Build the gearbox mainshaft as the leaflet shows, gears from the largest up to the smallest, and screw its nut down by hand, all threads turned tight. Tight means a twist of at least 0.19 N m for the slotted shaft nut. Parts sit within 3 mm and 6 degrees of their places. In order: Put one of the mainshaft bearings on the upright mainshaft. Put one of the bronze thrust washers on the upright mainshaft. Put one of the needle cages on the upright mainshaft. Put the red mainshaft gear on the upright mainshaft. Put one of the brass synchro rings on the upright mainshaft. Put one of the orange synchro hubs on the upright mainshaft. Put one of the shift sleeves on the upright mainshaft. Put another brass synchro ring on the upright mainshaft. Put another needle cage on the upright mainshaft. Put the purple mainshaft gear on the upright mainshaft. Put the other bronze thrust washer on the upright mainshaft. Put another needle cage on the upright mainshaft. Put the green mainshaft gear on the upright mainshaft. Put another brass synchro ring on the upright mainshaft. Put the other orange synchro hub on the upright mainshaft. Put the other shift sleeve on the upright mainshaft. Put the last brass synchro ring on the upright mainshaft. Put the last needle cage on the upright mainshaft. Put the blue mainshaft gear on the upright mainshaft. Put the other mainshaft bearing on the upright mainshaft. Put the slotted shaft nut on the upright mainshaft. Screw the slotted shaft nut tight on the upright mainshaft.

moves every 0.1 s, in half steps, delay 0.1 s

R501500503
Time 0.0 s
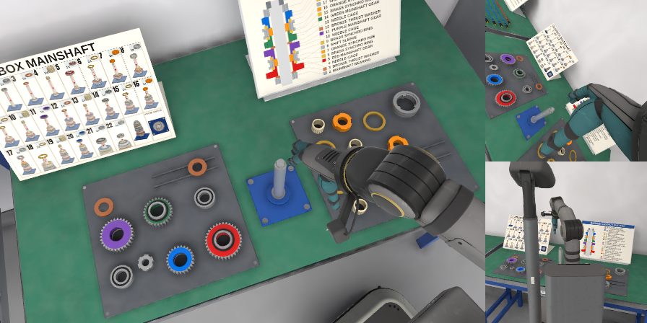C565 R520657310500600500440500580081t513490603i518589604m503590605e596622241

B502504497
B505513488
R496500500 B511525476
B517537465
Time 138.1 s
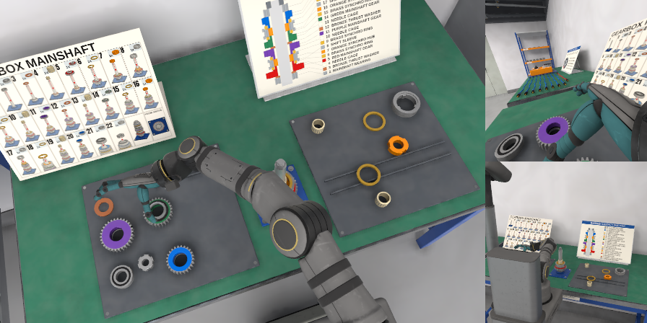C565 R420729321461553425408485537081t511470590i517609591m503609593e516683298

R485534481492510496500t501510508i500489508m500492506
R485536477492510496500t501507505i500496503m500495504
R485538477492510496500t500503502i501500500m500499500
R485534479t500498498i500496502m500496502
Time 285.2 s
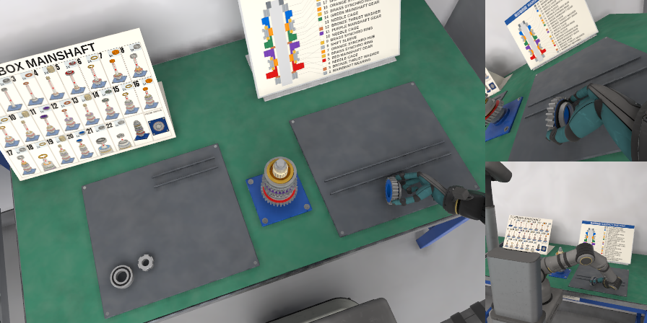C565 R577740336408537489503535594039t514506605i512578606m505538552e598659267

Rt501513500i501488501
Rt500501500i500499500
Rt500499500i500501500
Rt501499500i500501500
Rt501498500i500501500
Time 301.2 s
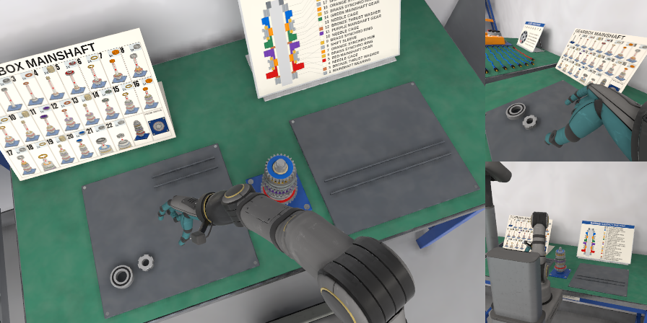C565 R448721309456581461433500574042t513502605i513576606m505537562e527631268

R402544453500486500500
R414538460500490500500
R431530469500494500500
R459516482
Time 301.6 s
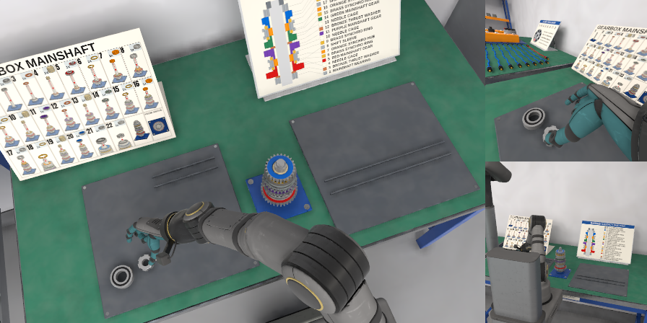C565 R432728301460581457427500568042t513502605i513576606m505537562e517639274

R482506491
hold
hold
R502498502
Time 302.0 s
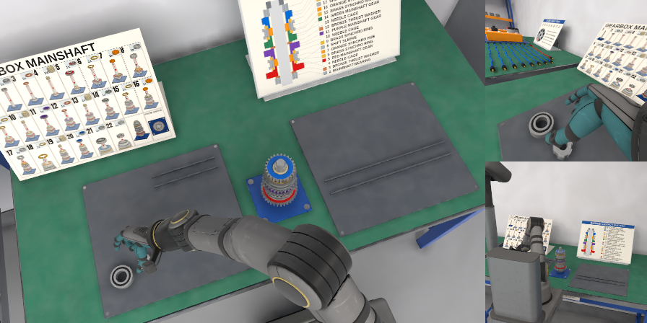C565 R425732297461581457425500566042t513502605i513576606m505537562e514642275

R500500502
R494512494
R487530485
R479544477
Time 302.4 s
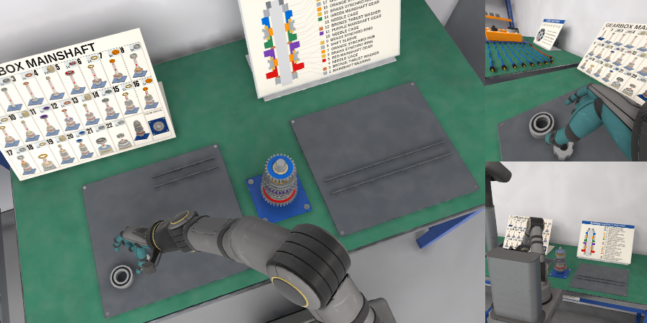C565 R424733297461581457425500567042t513502605i513576606m505537562e514642275

R477550475
R479546475
R483540479
R487530483
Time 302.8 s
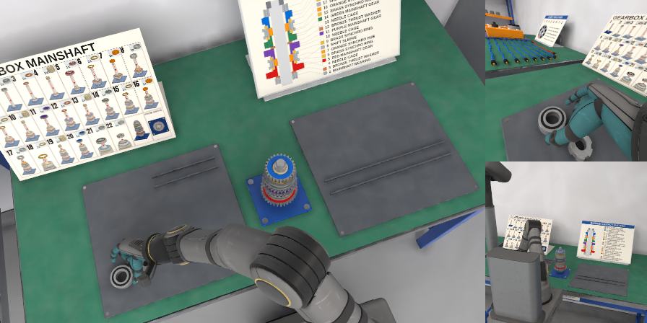C565 R420742292461581456425500566042t513502605i513576606m505537562e508647276

R491520490
R494510494
hold
hold
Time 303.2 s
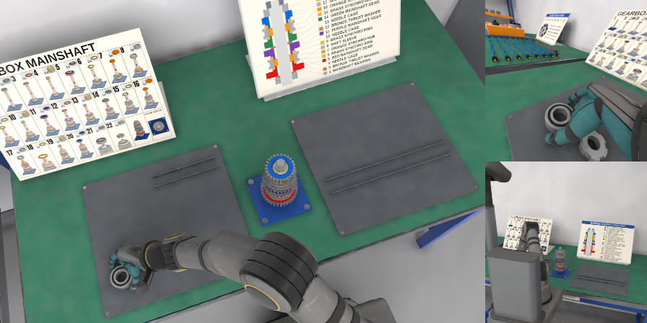C565 R418745290461581457425500566042t513502605i513576606m505537562e505650275

Ri500499500
Rt500503500i500497500
hold
Ri500497500
Rt500502500i500497500
Rt499502500i500497500
Rt499502500i500497500
Rt500502500i500496500
Rt500502500
Rt500503500i500501500
hold
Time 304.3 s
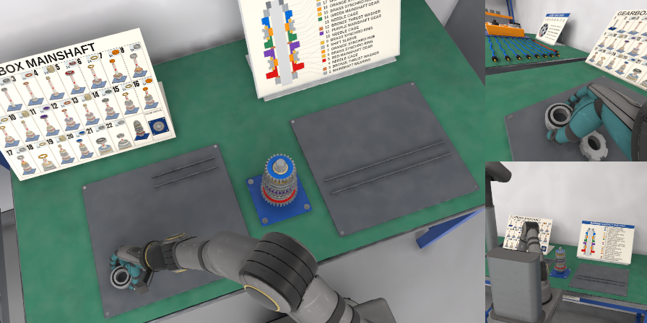C565 R418745290461581457425500567034t513506605i513570606m505537562e504650274

Rt499504500i500495500
Rt500510500i501488499m500500497
Rt500515498i501482497
Rt500515498i501484497
Rt500518497i501484497m500500497
hold
Rm500500497
Rt501517498m500500497
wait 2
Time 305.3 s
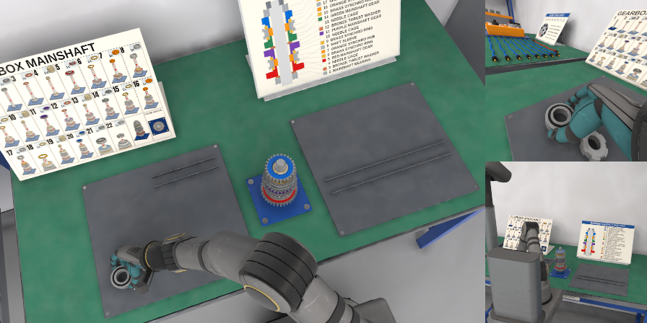C565 R418746290461581457425500567031t513508604i512567605m505537556e504650274

Rm500500498
R502498502
R504498502
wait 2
Rm500501499
